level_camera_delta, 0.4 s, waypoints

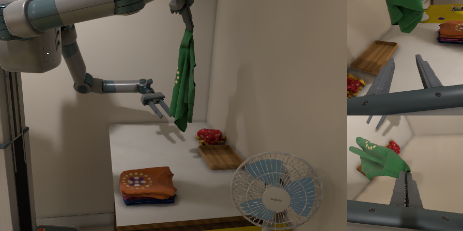R 77 87 1521, 31 77 55, 45 -63 63, 3. L -14 564 1703, 54 41 -74, -81 0 -59, 50. Base. Camera 1539, 2 32 95, 100 -5 0

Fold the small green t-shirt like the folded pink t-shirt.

R499501500488475479497 L500500500
